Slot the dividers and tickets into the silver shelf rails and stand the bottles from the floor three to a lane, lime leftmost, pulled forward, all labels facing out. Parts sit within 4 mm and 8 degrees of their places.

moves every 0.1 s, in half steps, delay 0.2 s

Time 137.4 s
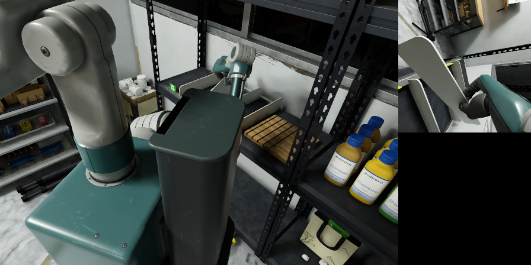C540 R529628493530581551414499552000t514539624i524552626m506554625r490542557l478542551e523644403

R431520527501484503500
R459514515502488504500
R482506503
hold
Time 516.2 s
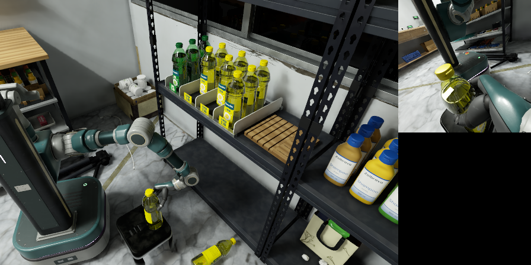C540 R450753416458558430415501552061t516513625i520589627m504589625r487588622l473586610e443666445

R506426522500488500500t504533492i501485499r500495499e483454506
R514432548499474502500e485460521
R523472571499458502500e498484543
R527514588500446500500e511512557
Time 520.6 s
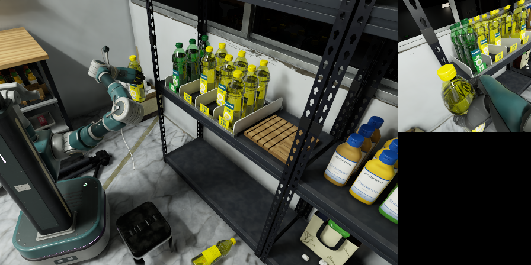C540 R419650550509559580599500489060t516512625i520588626m503587625r487583621l474584611e432644446

R569436422500508500500
R574448418500512500500t503533493r500499500l499502499
R576460417501514498500
R579466416501516498500
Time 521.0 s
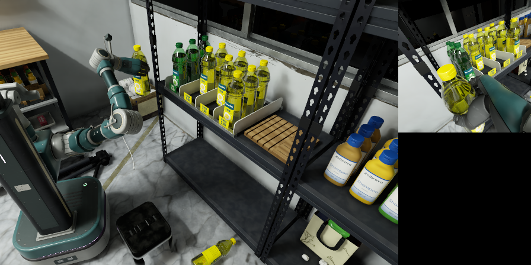C540 R432634534511559580599500486060t516512625i520588626m503587625r487583621l474584611e432649433

R581470417501516498500
R581470417501516498500r500497500l499504498
R583470421500516500500e511538481
R584470424500516500500e516536493
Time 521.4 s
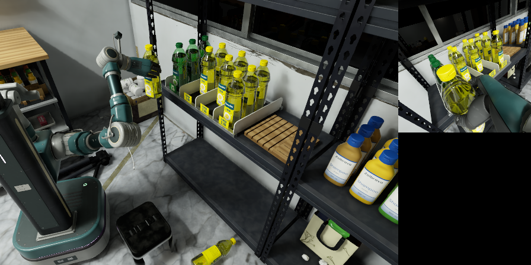C540 R450628516520559579597500476060t515512625i520588626m503587625r487584621l474582611e431655422

R586472428500516500500r500499500
R586470428501516498500
R590470432501516498500
R595470440501516498500r501497500e504506505
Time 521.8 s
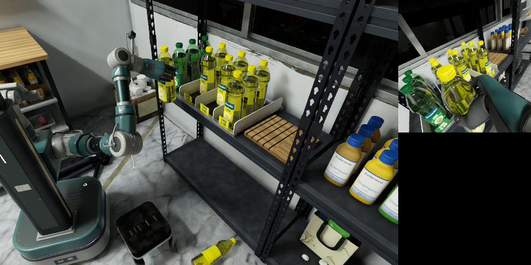C540 R470623499528559576593501464060t515512625i520588626m503587625r487584622l474583611e432660419

R600472452501514498500
R603474470501512498500
R604480505499510497500
R600486540499508497500
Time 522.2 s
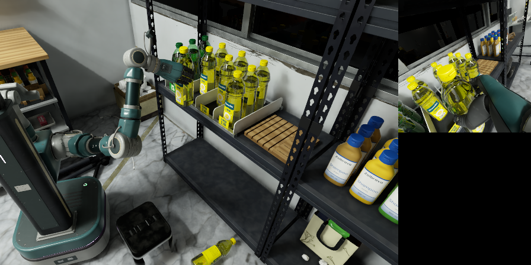C540 R492618485536559573589501455060t515512625i520588626m503587625r487584622l474583611e432659421

R590498564
R575510567
R546530548e523522544
R519546527e524546510
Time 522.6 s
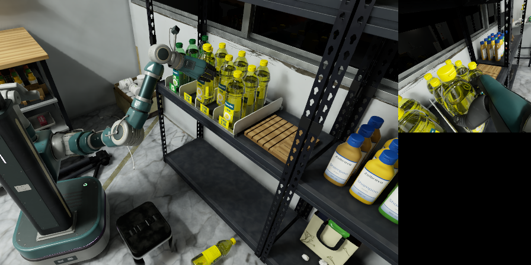C540 R511617491539559570587500451060t515512625i520588626m503587625r487584622l474583611e434653431

R504544514
R497530505
R495516501
R495506501
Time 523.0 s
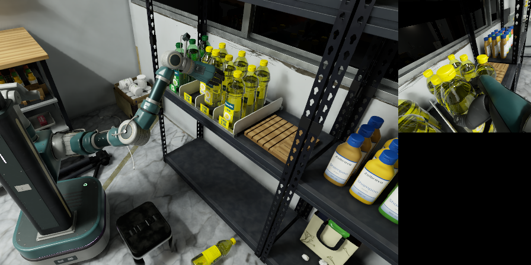C540 R519627498540559570587500451060t515512625i520588626m503587625r487583622l474583611e439661434

hold
hold
hold
hold
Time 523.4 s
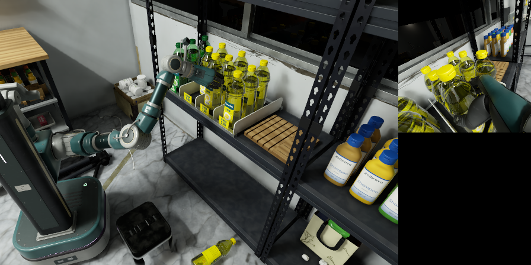C540 R519629498540559571587500451060t515512625i520588626m503587625r487583622l474583611e439662434

hold
R496494500i500485500r500498500
hold
hold
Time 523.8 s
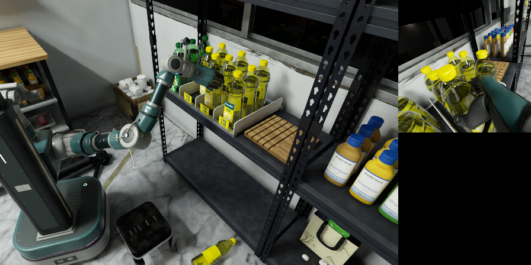C540 R519629498540559571587500451060t515512625i520588626m503587625r487583622l474584611e439662434

hold
R497502498498500499500
R495510497497500498500
R497516498
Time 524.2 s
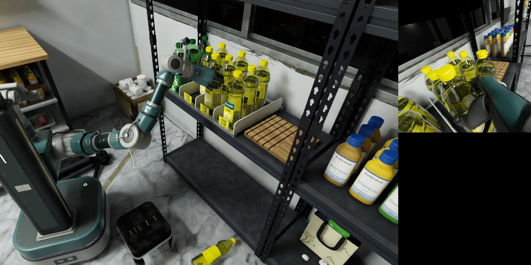C540 R519630498540559570587500451060t515512625i520588626m503587625r487584622l473584611e439663434

R497516498497500501500
R497514498
R497512498
R497506498
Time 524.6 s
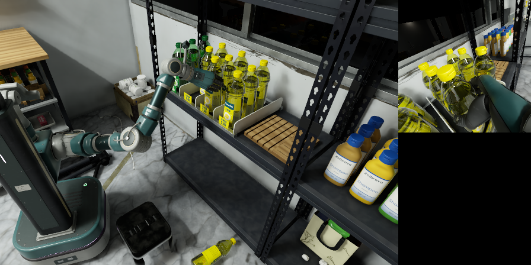C540 R519634498540560569587499451060t515512625i520588626m503587625r487584622l473584611e440666432

R497506501t503526496i500489500m501487498l500499500
Rt501509499i500496500m501495499r500499500l500501500
Rt500499500i500501500m500501500r500501500
Rt500499500i500501500m500501500r500502500l499504499
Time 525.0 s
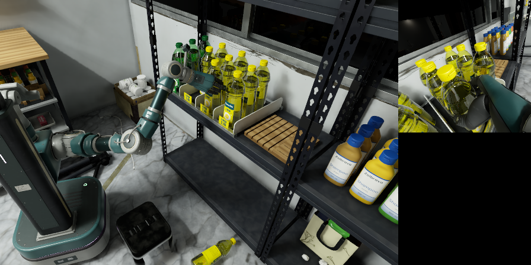C540 R519637497540560569587499451060t515512625i520588626m503587625r487584622l474583611e440667431

Rt500499500i500502500m500502500r500502500l500503499
Rt501499500i500502500m500502500r500503500l500503499
Rt501495499i500506500m500505500r500506500l499508498
Rt500487500i501512499m501510500r500510500l499510497
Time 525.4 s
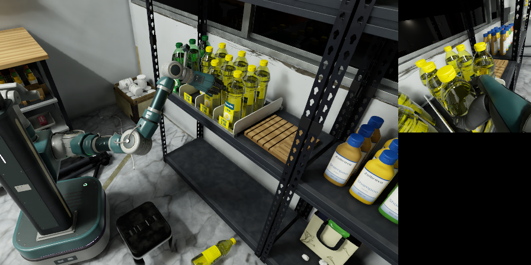C540 R519636497540560569587499451067t514509625i520591626m503590625r487586622l474584611e440667431

Rt500490500i501511498m501507500
Ri501505499m501502500l499507497
Rm500497500
Rm500497500l499503499
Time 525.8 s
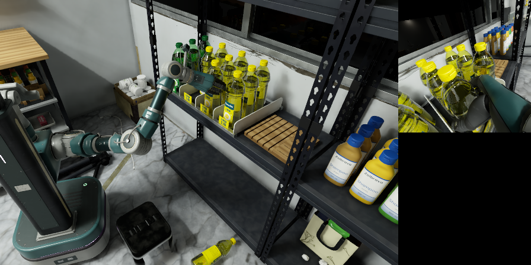C540 R519636497540560569587499451088t515498625i521603625m504599625r487596622l473593608e440667431

hold
hold
hold
hold
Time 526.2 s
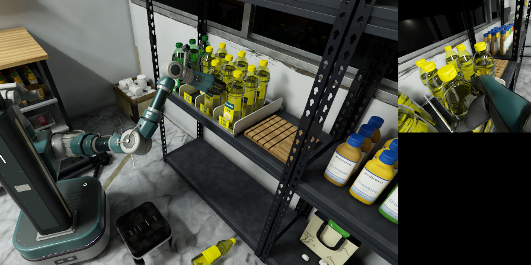C540 R519637497540560569587499451087t515498625i521603625m504596625r487596622l473595607e440667431

hold
hold
hold
Ri499500500
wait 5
Ri501499500
hold
hold
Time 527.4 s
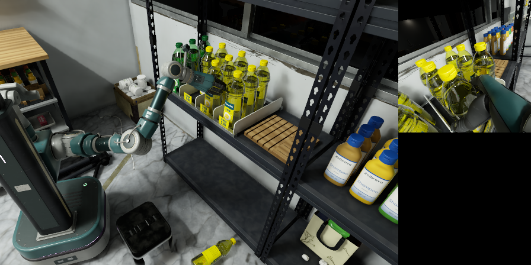C540 R519637497540560569587499451087t515498625i521603625m504596625r487596622l472596606e440667431

hold
Ri500498501
Ri500497501
Ri500495500
hold
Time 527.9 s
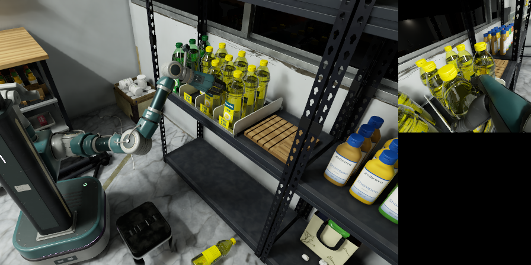C540 R519637497540560569587499451086t515498625i521602625m504596625r487596622l472596606e440667431

hold
Ri500499500
Ri500498500
hold
Rt500501500
hold
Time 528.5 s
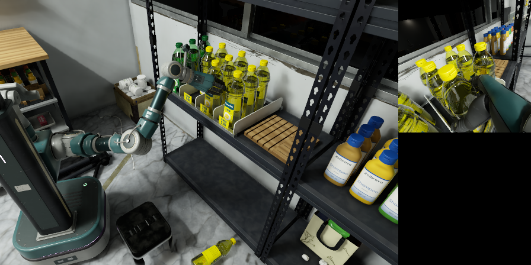C540 R519637497540560569587499451082t515499625i521595625m504596625r487596622l472596606e440667431

hold
hold
R499500502
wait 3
R488480484t500495500i500505500m500505500r501505500l500504498
R477458468500496500500
R463438448500484500500r500503500
R449434445498470499500
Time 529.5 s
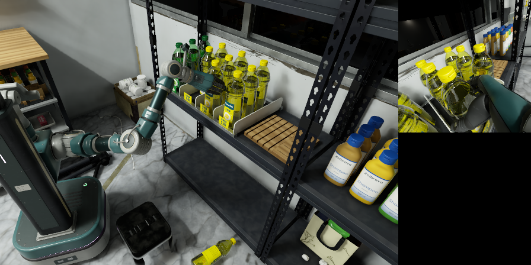C540 R517634495539560569587499451088t515496625i521599625m504598626r488599622l472598606e439667431

R428452472489458496500e489492480
R411480513476450493500e498498496
R403502550467454492500
R403512571464460490500
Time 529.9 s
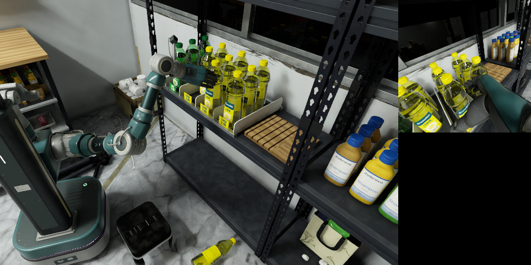C540 R501623489520566572598494479092t515494625i521600625m504600625r487600622l472599605e436662425

R405516579463464488500
R408520583461466487500
R409524584460468488500
R409528584462470489500
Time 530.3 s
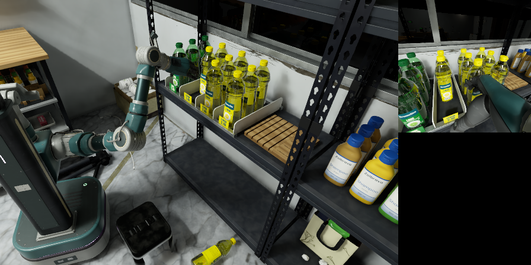C540 R481627505508583554598484510092t515494625i521600625m504600625r487600622l472599605e435658429

R410534579464474490500
R410544575466478491500e499476546
R412558567469484493500
R417572555473488496500
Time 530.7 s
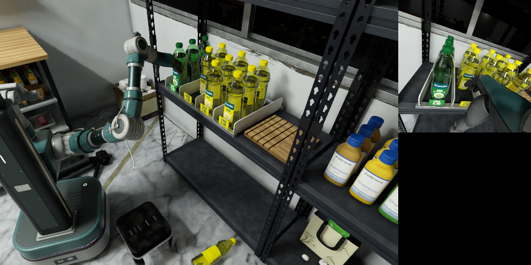C540 R464634520506594533594483531092t515494625i521600625m504600625r487600622l472599605e434651435

R421582540478494499500
R427592529481502501500
R434600517487508502500e504502509
R443606506491512504500e496494495
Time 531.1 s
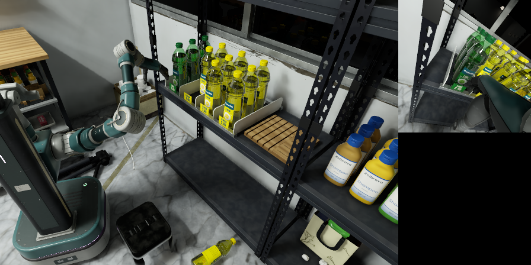C540 R445654531507599513591488540092t515494625i521600625m504600625r487600622l472599605e434649443

R453606493494516506500e498500492
R459604487497518505500
R470586485500518504500
R480562486500514504500
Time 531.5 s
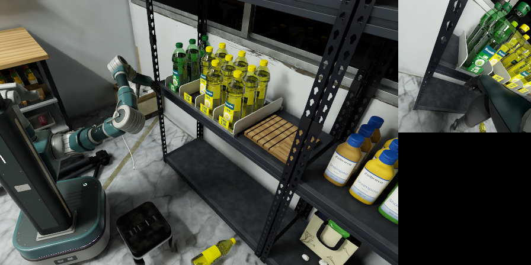C540 R435674531505600508595492531092t515494625i521600625m504600625r487600622l472599605e434648442

R489534491500508504500
hold
R498498499500500500500
hold
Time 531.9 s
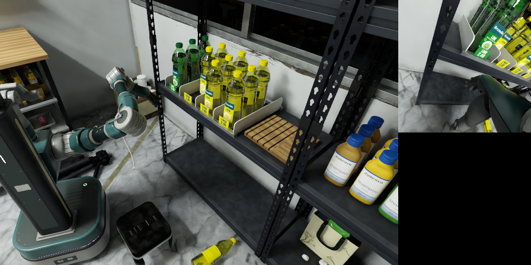C540 R431686529503600508597495523092t515494625i521600625m504600625r487600622l472599605e435650442

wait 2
B499501495
B497502484
B495504472
B495504471
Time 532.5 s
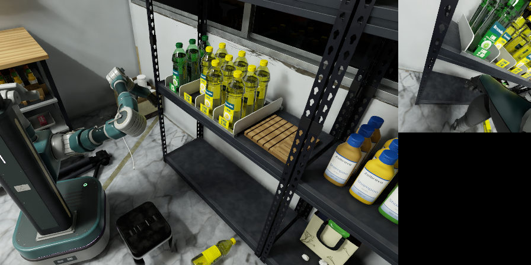C540 R432686528503600507597495522092t515494625i521600625m504600625r487600622l472599605e435650442

B497502483
R499500502 B500500487
B502499476
B504498458
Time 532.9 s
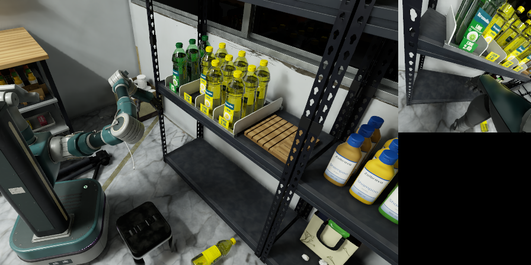C540 R438686518504600507599495515092t515494625i521600625m504600625r487600622l472599605e435650431

B504497447
B504498448
B502498459
B501499478
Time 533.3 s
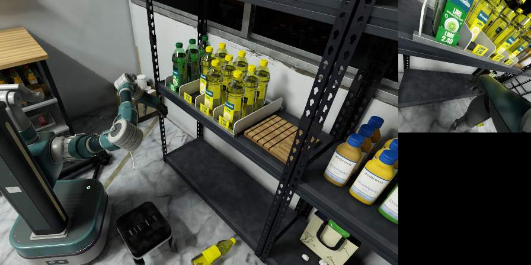C540 R449686505505600507600495503092t515494625i521600625m504600625r487600622l472599605e435650421

hold
hold
hold
hold
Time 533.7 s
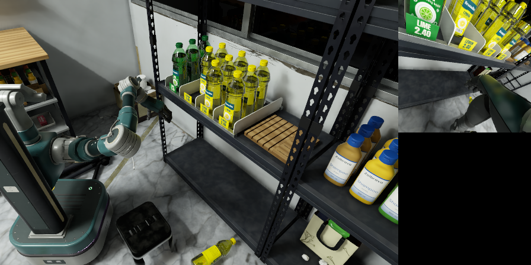C540 R454686498505600507600495497092t515494625i521600625m504600625r487600622l472599605e434650413

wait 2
R498510499e500514500
R498528499e500532500
R500542500e500544500
R499544502e502546501
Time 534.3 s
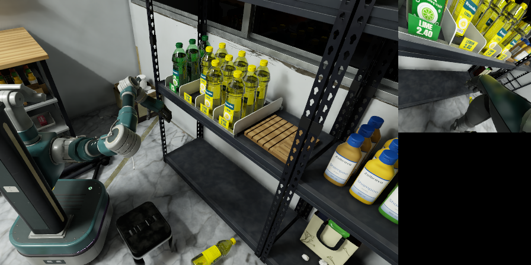C540 R453688498505600506600495497092t515494625i521600625m504600625r487600622l472599605e434653414

R497538501e502542501
R498524499e500530500
hold
hold
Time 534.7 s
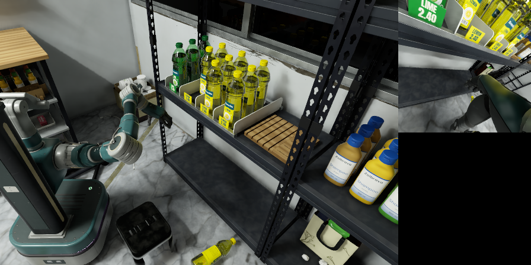C540 R453696498505600506600495497092t515494625i521600625m504600625r487600622l472599605e434660414

hold
hold
hold
R509524496488500500500
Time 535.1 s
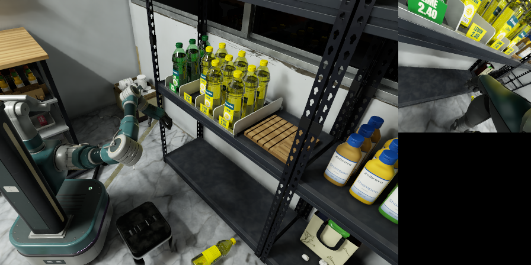C540 R454697498505600506600495497092t515494625i521600625m504600625r487600622l472599605e434662414

R523550493475502499500
R538576487463504497500
R546592481455504494500
R550602474450504494500e504472565
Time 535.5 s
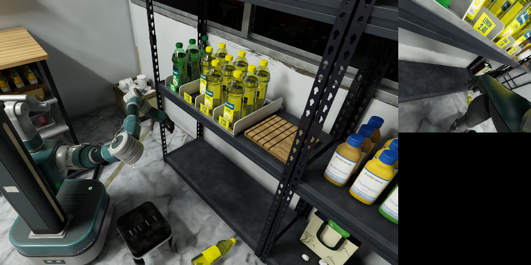C540 R457704497505600494600494497092t515494625i521600625m504600625r487600622l472599605e435661416

R550604469453506493500e506478573
R552602463457508491500
R552602459459510490500
R552598451465510489500
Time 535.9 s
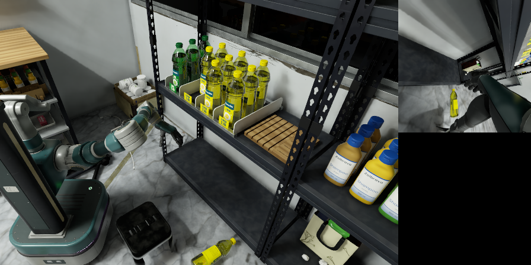C540 R470729488508589455599489495092t515494625i521600625m504600625r487600622l472599605e438658433

R550596446469510486500
R551592440474512485500
R550588434480512483500
R547584428486514480500
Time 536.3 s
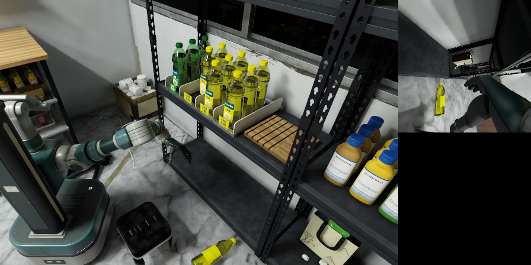C540 R480747477510576436598480491092t515494625i521600625m504600625r487600622l472599605e443664442

R545580422490514478500
R547574416495514476500
R544568412501514475500
R544568412505516475500
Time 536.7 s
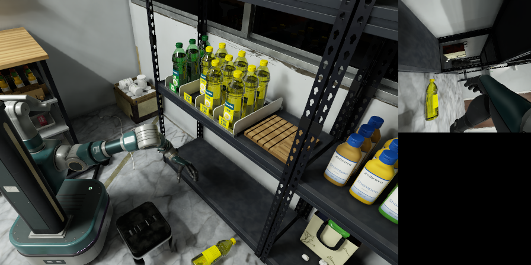C540 R490765461513567427592465484092t515494625i521600625m504600625r487600622l472599605e448675449

R544568412506516474500
R544568410508518475500
R545566411511520477500
R545566411518522478500
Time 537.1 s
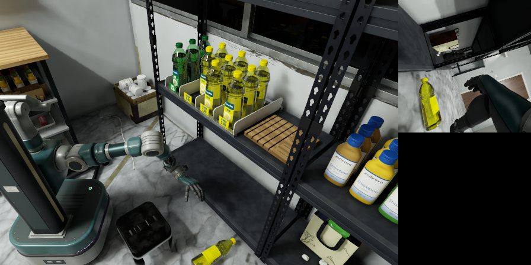C540 R501783439516567428580448470092t515494625i521600625m504600625r487600622l472599605e452689450

R545566411522524478500
R548566410530528480500
R546566413538530483500
R541566422538526487500
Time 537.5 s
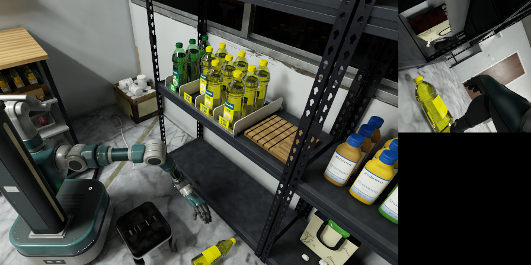C540 R511798419515576436563443447092t515494625i521600625m504600625r487600622l472599605e453702448

R532568433530520492500
R523564449519514495500
R514556460512508495500
R509542473
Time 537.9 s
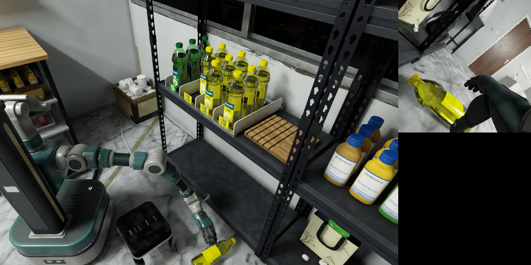C540 R518811405512586451550452428092t515494625i521600625m504600625r487600622l472599605e453711446

R505528484
R501516491
R500508496
hold
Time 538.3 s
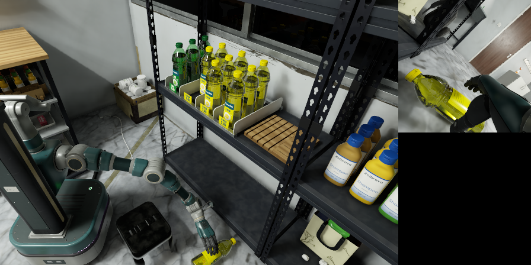C540 R520820400512588454548454425092t515494625i521600625m504600625r487600622l472599605e451724443

hold
hold
R502516489
R505534480501498498500t500501500i500497500m500498500r500498500l500498501
R505542475t500504500i500495500m500496500r500496500
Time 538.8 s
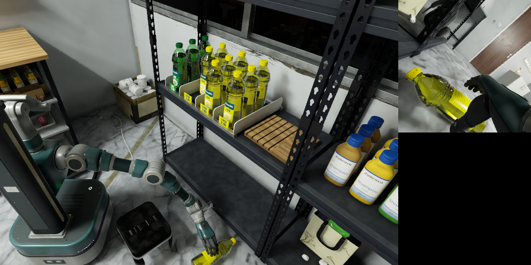C540 R520821400512588454548454425092t515494625i521600625m504600625r487600622l472599605e450726443

R506536478499498497500m500496500
R503528483t500503501m500499500
R501516491t500511501i500494501m500497500r500494500l500495502
R500504496t500503499i500495500m500495500r500496500l500496502
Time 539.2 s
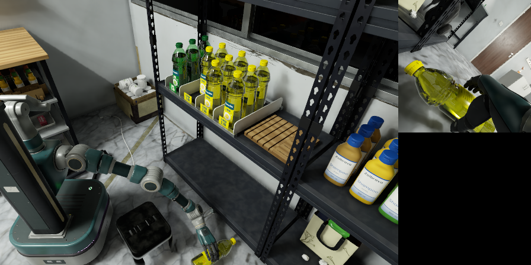C540 R522829395513588454548454426084t515497625i521596625m504597625r487597622l473597606e447736440

Rt500506499i500490500m500490500r500492500l500492503
Rt500492499i500490500m500488500r500489500l500491502
R499498502i500501500m500488500r500493500l500492501
Rt500512500i500497500m500501500r501500500l500498500
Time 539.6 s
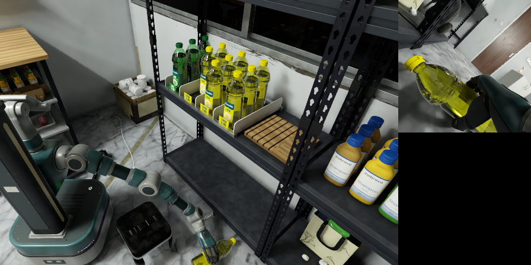C540 R522831393514588454548453426071t515503625i521588625m504590625r487590622l473590609e445741439

Rt501530498i500490499m500498499r500497500
R496500502500500500500t502543494i499481499m500493499r500495500l500499500
Ri499481498m501489498l500496501
Rt502539493i499478498m501487498r501493500l500495501
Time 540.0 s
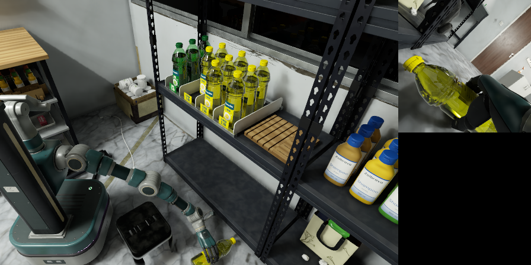C540 R522831394514588454548453426067t515505625i521586625m504588625r487588622l473587609e445741439

R500492500
R503478502r500493499
R509456505
R518424508
